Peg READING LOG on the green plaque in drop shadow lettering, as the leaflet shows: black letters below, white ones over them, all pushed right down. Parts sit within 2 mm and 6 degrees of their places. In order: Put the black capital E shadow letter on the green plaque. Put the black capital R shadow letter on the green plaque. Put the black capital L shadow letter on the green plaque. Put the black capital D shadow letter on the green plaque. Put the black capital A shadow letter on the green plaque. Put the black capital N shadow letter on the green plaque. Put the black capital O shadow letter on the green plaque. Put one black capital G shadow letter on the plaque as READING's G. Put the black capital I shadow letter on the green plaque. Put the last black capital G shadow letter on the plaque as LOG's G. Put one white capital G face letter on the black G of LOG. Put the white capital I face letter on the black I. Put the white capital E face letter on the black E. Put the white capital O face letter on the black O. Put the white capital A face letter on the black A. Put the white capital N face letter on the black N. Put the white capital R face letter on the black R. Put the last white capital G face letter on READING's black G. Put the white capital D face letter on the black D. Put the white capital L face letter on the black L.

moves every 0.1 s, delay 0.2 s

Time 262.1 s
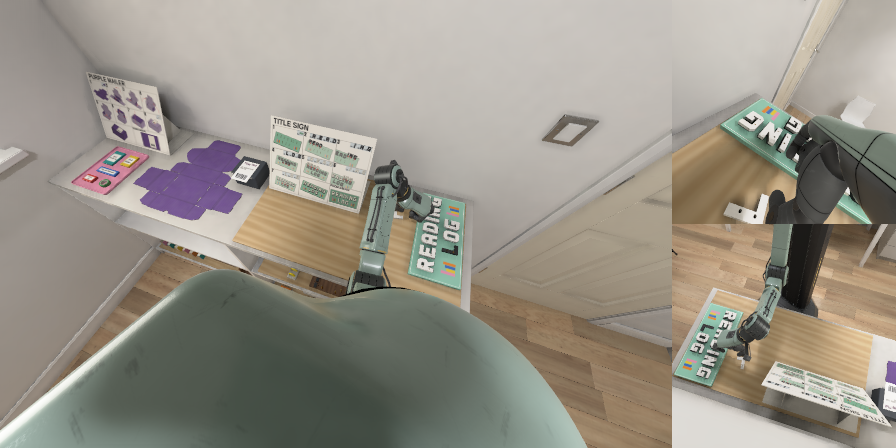C558 R568682377505598519597499476034t520519635i521593636m508552589r487548579e517653289 E541558

R487519509
R496516503
R500509500
hold
hold
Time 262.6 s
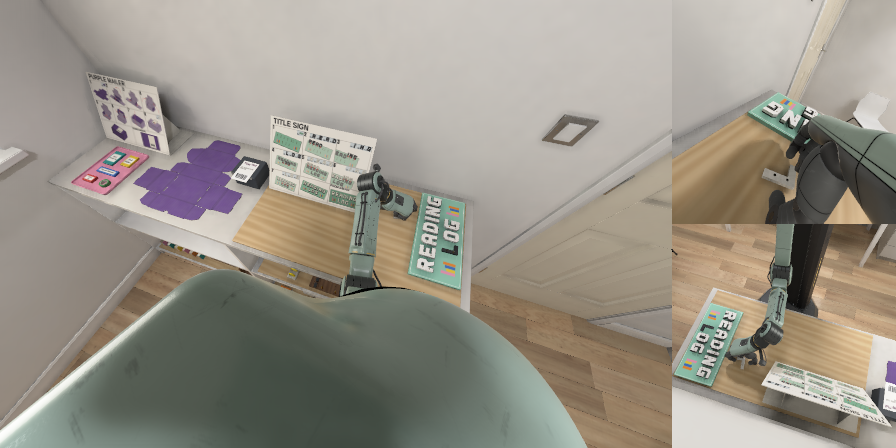C558 R561691382506597525598500478034t520519635i521593636m508553590r487548580e514654287 E541558

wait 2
R500501500t501504494i501497495
Rt502507494i502494495
R500501500t502510495i502491496
R500501499t501510498i501490499
R500501499i501490499
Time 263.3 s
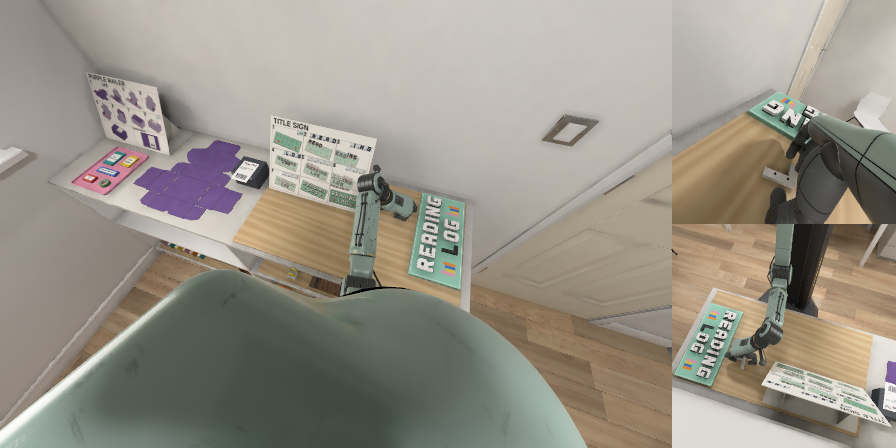C558 R561691382506597525598500478027t522524630i522588631m508553590r487548580e514654287 E541558

R500501500i500495500
R500501500t500504500i501495500
R500501500t500506500
R500501500501499500500t500500499i501495498m500500499r500500499
R501501500t500497500i500499500m499500500r500501500
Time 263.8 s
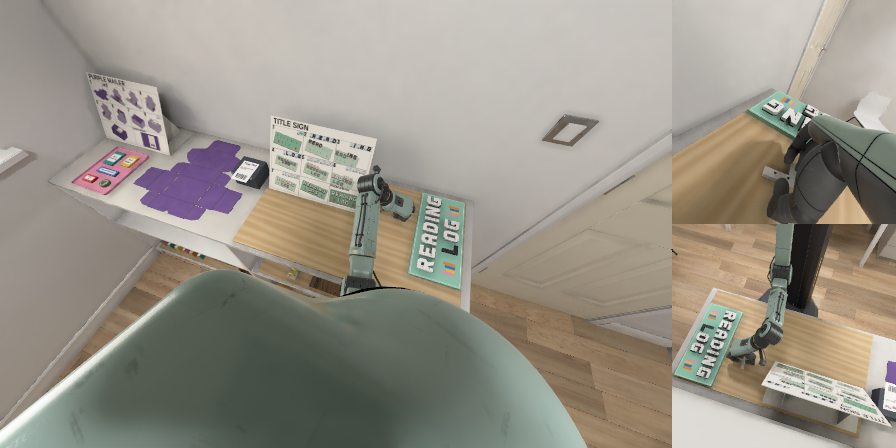C558 R561691381506597525598500478011t522534629i524577631m508553590r487548580e514654286 E541558

R501501500500500500500t500499500r500500501
R500502500t500503500m500500501r500500501
R500505500
R500507500t501506497i501493497m500500498r500500498
R500506500t500500501i500499500m500500499r500500499
